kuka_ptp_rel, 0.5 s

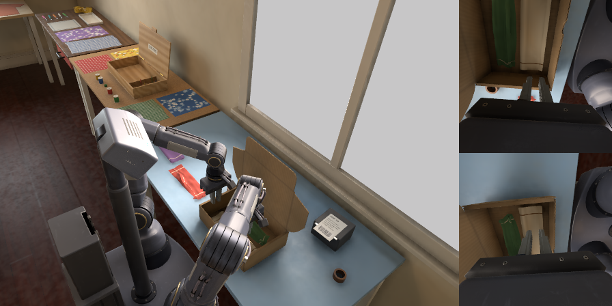R joints -40 9 -8 110 -16 73 129, 334 -96 125, 0 1 -100, -100 0 0, 14. L joints -25 9 10 110 -19 74 -47, 333 91 125, 0 1 -100, -100 0 0, 14. Torso joints 345. Base. Camera -158 -636 1070, 47 62 -63, 81 -58 3

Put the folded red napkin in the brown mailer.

R: PTP_REL {A1 0.04, A2 -0.04, A3 -0.03, A4 0.02, A5 0.01, A6 -0.02, A7 -0.07}
L: PTP_REL {A1 -0.05, A2 0.07, A3 0.03, A4 -0.11, A5 -0.01, A6 0.08, A7 0.07}
SET_base({forward 0.0, left 106.8, turn_left -0.12})
